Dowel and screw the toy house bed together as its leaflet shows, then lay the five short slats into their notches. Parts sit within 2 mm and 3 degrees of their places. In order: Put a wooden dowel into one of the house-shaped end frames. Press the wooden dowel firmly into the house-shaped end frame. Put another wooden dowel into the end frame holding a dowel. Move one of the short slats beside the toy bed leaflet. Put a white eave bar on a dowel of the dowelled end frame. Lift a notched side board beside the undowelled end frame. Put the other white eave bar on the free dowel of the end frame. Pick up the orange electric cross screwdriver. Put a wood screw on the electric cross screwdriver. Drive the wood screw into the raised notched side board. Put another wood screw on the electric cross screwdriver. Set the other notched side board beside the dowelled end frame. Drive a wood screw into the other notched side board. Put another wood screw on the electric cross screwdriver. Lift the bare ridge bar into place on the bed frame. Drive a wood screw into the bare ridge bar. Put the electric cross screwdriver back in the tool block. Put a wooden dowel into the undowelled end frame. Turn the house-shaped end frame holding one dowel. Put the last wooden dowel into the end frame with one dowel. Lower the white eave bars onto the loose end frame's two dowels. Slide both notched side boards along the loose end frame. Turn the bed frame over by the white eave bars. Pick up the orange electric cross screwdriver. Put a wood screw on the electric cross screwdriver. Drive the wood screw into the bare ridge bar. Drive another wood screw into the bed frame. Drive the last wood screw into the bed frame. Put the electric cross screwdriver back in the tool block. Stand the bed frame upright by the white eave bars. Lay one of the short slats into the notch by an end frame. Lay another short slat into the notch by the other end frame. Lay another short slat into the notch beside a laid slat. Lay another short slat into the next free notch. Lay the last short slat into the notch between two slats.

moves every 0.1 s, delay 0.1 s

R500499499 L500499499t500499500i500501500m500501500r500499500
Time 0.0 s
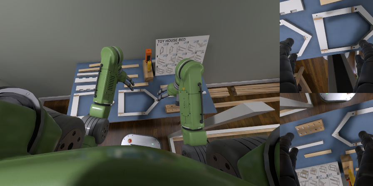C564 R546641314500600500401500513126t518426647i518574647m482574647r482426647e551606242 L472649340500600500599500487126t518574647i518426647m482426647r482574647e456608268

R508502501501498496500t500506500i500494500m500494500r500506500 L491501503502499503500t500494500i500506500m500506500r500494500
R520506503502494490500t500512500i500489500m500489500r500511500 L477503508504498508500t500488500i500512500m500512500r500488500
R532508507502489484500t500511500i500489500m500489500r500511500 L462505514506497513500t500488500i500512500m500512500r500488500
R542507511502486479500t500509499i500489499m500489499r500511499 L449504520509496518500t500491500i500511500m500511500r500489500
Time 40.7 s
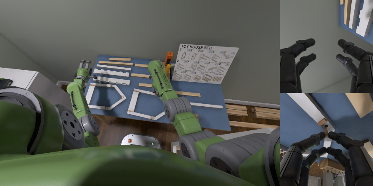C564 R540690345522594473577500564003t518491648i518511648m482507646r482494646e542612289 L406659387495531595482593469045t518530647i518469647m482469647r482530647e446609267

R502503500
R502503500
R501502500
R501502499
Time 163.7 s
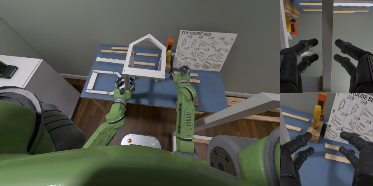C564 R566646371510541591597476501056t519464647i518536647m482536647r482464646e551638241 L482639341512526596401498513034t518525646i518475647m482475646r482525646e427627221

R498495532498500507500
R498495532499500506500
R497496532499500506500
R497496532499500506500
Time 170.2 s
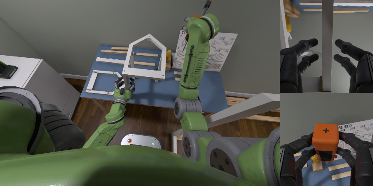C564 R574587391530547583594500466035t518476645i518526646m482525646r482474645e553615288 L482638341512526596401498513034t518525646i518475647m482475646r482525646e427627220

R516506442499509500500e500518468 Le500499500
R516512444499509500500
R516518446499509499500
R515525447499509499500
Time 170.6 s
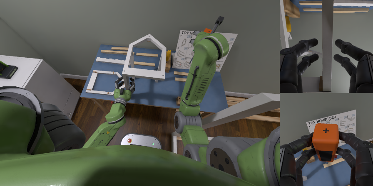C564 R582590364541547578588500453035t518476645i518526646m482525646r482474645e553625269 L482639341512526596401498513034t518525646i518475647m482475646r482525646e427627221

R514531449499509500500
R513537454499510500500
R511543459499510500500
R509548466500509500500 L500499499
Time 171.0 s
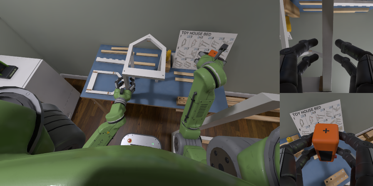C564 R587602345550547573582500443035t518476645i518526646m482525646r482474645e552631250 L482639341512526596401498513034t518525646i518475647m482475646r482525646e427627221

R507551473500509500500
R504550482499509499500
R502547490499509499500
R501540496
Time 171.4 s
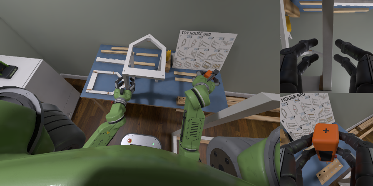C564 R591623334559547565574499433035t518476645i518526646m482525646r482474645e551634228 L482638342512526596401498513034t518525646i518475647m482475646r482525646e427627221

R500531498500502500500
R499517499i499445461m499448463r499552466
hold
hold
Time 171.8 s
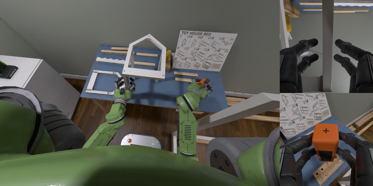C564 R591637332563547562571499429035t518476645i518526646m482525646r482474645e551634221 L482638341512526596401498513034t518525646i518475647m482475646r482525646e427627221

R500498499
R500499499
R501504500
R501509500
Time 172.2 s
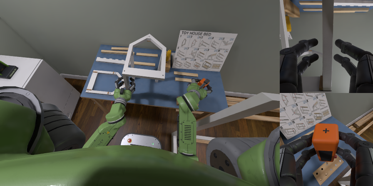C564 R591637332563547562571499429035t518476645i518526646m482525646r482474645e551634221 L482638341512526596401498513034t518525646i518475647m482475646r482525646e427627221

R500509500501500500500
R500507499
R500505499
R500504499
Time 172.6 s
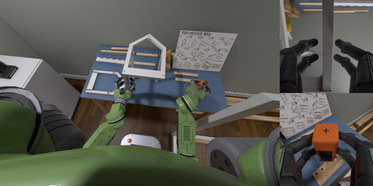C564 R591641333563547562571500429035t518476645i518526646m482525646r482474645e551634220 L482638341512526596401498513034t518525646i518475647m482475646r482525646e427627221

R499504499
R499505499
hold
hold
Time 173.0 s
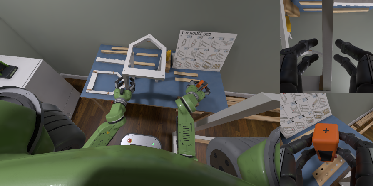C564 R591642333563546563571500429035t518476645i518526646m482525646r482474645e552634220 L482638342512526596401498513034t518525646i518475647m482475646r482525646e427627221

R501500500
R501493500
R501486500
R500482500
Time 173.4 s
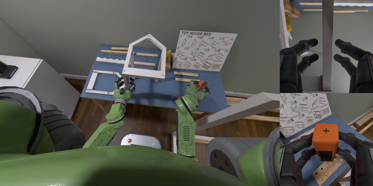C564 R591641332563547562571500429035t518476645i518526646m482525646r482474645e551634220 L482638341512526596401498513034t518525646i518475647m482475646r482525646e427627221

R499479499
R499477499
R500479500t501538480i499445461m499448463r499552466
R500483500
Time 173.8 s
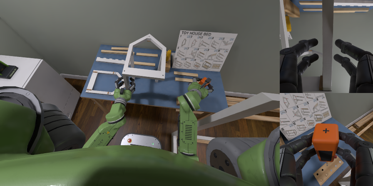C564 R591633332563547562571500429035t518476645i518526646m482525646r482474645e551634223 L482638341512526596401498513034t518525646i518475647m482475646r482525646e427627221

R500489500
hold
hold
hold
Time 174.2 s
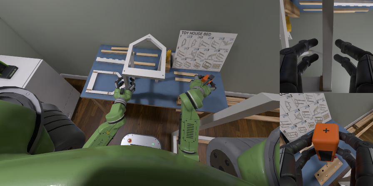C564 R591629333563547562571500429035t519476645i518526646m482525646r482474645e551634225 L482638341512526596401498513034t518525646i518475647m482475646r482525646e427627221

hold
hold
R500500500
hold
hold
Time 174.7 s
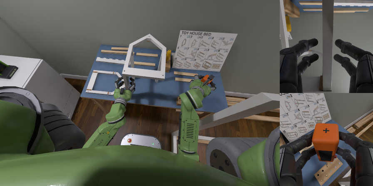C564 R591629333563547562571500429035t519476645i518526646m482525646r482474645e551634225 L482638341512526596401498513034t518525646i518475647m482475646r482525646e427627221

hold
R492485499500499500500
R484469500500498500500e503501516
R477456501500497500500e503502528
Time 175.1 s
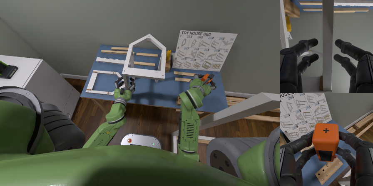C564 R588623333562547563572500430035t519476645i518526646m482525646r482474645e552634228 L482638341512526596401498513034t518525646i518475647m482475646r482525646e427627221

R472449502500495500500
R469445502500494500500
R467444502500494500500
R465445502500494500500
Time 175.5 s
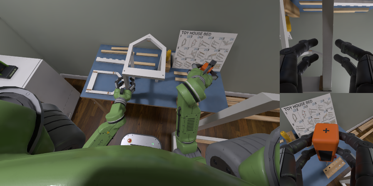C564 R577603334557547567576499435035t519476645i518526646m482525646r482474645e552633240 L482638341512526596401498513034t518525646i518475647m482475646r482525646e427627221

R464446502500494500500
R463447502500493501500
R462448502500493501500e468470546
R461448502500492500500e466465539 Le500500500
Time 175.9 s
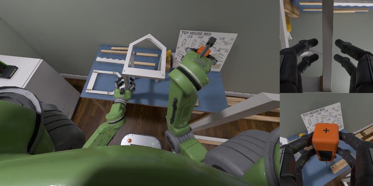C564 R561581335551547572582500443035t519476645i518526646m482525646r482474645e543624260 L482638341512526596401498513034t518525646i518475647m482475646r482525646e427627221

R460449502500491500500e469459524 Le500502500
R459451502500491500500e476455509 Le500503500
R458452501501490500500e479455501 Le500502501
R457453500501489500500e478457502 Le500501501
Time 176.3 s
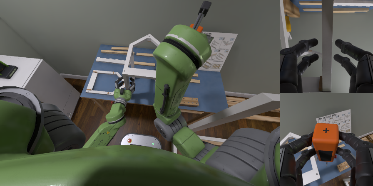C564 R543560337542547578588499453035t519476645i518526646m482525646r482474645e531607271 L482638341512526596401498513034t518525646i518475647m482475646r482525646e427628221

R455455501501488500500e474460505 Le500501500
R452459502501487500500e473463506 Le500500500
R450462503501485500500e474465504 Le500500499
R448465503501483501500t499537481i499445460e478468502 Le500500499
